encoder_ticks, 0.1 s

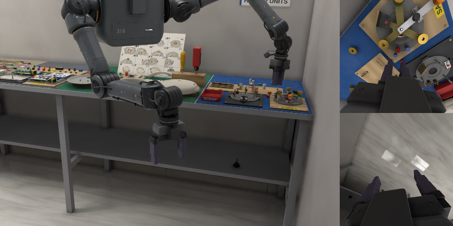R joints 30 -7 -11 69 0 -100 13, 587 -119 -2, 0 0 -100, 0 -100 0, 94. L joints -24 118 -40 85 -24 31 96, 268 720 85, 0 -3 -100, -7 -100 3, 23. Torso joints 538. Base. Camera 1499 -656 531, -81 48 -34, 50 86 2
2390,1973,1921,2836,2043,911,2201,94,1778,3390,1589,3018,1780,2405,3143,23,538,0,0,2048

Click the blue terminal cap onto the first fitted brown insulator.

2390,1972,1921,2834,2043,912,2201,94,1763,3377,1613,3014,1761,2379,3174,23,538,0,0,2048
